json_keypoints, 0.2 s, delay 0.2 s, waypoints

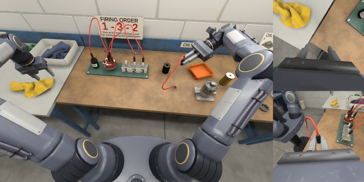R 513 -252 279, -27 82 -51, 95 32 0, 15. L 469 514 209, 14 6 -99, 39 -92 0, 66. Base. Head 0 56. Camera 44 0 699, 55 0 -83, 0 -100 0
{"right": {"points": [545.4, -349.6, 340.6, 496.2, -257.3, 279.4, 529.0, -246.2, 279.5]}, "left": {"points": [452.7, 506.8, 327.7, 485.6, 474.0, 209.0, 452.4, 553.4, 209.0]}, "base": [0.0, 0.0, 0.000], "head": [0.001, 0.984]}

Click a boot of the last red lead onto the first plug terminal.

{"right": {"points": [514.7, -319.9, 409.9, 492.4, -212.9, 359.5, 512.7, -210.6, 359.5]}, "left": {"points": [452.6, 507.6, 327.5, 485.4, 475.2, 208.8, 452.5, 553.8, 208.9]}, "base": [-0.5, 0.4, 0.000], "head": [0.018, 0.977]}
